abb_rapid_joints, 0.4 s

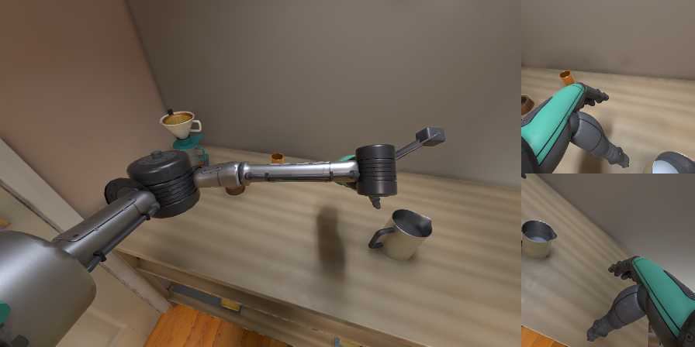R joints 54 132 -46 129 112 -43 8, 364 -432 232, 0 0 -100, 100 0 0, 96, tips 15 -12 123, 21 106 124, 4 106 125, -13 107 122, -28 104 102. L joints 83 11 -81 99 30 -90 122, 536 -112 144, 27 -42 -87, -86 -50 -2, 96, tips 15 12 123, 21 -101 126, 4 -106 126, -13 -107 121, -28 -104 103. Torso joints 238. Base. Head 15 33. Camera 144 24 480, 73 23 -64, 26 -96 -4
T_ROB_R: MoveAbsJ [53.6,131.7,-45.5,128.8,111.7,-42.6,8.4], vmax, fine, tool0;
T_ROB_R: g_MoveTo 96.0;
T_ROB_R: Set_thumb [15.0,-12.0,123.1];
T_ROB_R: Set_index [21.1,105.6,124.2];
T_ROB_R: Set_middle [3.9,106.3,125.3];
T_ROB_R: Set_ring [-12.5,106.7,121.6];
T_ROB_R: Set_little [-28.1,104.3,102.2];
T_ROB_L: MoveAbsJ [82.6,11.4,-80.8,98.6,29.6,-90.2,121.7], vmax, fine, tool0;
T_ROB_L: g_MoveTo 96.0;
T_ROB_L: Set_thumb [14.7,11.9,123.1];
T_ROB_L: Set_index [21.3,-101.5,125.6];
T_ROB_L: Set_middle [3.7,-106.1,125.6];
T_ROB_L: Set_ring [-12.6,-107.1,121.2];
T_ROB_L: Set_little [-28.4,-103.9,102.5];
Set_torso [238.1];
Set_base [0.0,0.0,0.0];
Set_head [15.5,32.5];

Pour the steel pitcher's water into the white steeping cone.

T_ROB_R: MoveAbsJ [53.5,131.7,-45.6,128.9,111.6,-42.5,8.4], vmax, fine, tool0;
T_ROB_L: MoveAbsJ [87.7,-4.3,-84.5,88.0,37.3,-95.3,121.1], vmax, fine, tool0;
T_ROB_L: Set_thumb [14.8,12.4,123.7];
T_ROB_L: Set_index [21.4,-105.1,124.8];
T_ROB_L: Set_middle [3.8,-106.3,125.6];
T_ROB_L: Set_ring [-12.5,-106.3,122.0];
T_ROB_L: Set_little [-28.5,-104.0,102.5];
Set_base [0.0,0.2,0.0];
